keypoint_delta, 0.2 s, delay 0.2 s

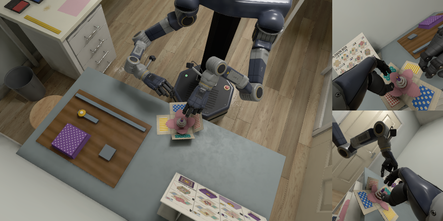R 23 916 529, 56 69 -47, 53 -73 -44, 29, tips 15 25 124, 24 69 125, 6 69 125, -10 40 66, -22 39 60. L 111 899 437, -20 97 -15, 45 22 86, 28, tips 15 -25 124, 24 -68 125, 6 -69 125, -10 -40 66, -21 -39 59. Base. Camera 1020, 1 90 44, 100 -1 0

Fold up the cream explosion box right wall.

R485539501520492509521488519t499500500i500500500m500500500r500500499l500500500 L460511476538500515526512519t500500500i500500500m500500500r500500500l500500500 B500500500
